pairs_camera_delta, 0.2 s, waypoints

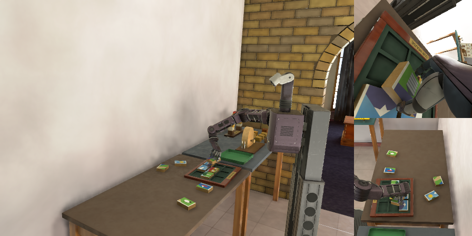R 264 288 1996, -33 94 8, 60 28 -75, 37, tips 13 5 105, 12 71 105, 5 38 52, -9 35 47, -18 35 43. Base. Camera 767, 3 -98 -21

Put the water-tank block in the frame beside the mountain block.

position x=+0 y=+0 z=+0 grip=-15 thumb thumb_x=+1 thumb_y=+13 thumb_z=-1 index index_x=+2 index_y=-12 index_z=-1 middle middle_x=+0 middle_y=+0 middle_z=+0 ring ring_x=+0 ring_y=+0 ring_z=+0 little little_x=+0 little_y=-1 little_z=+1 | base forward=-40 left=-47 turn_left=+6.1
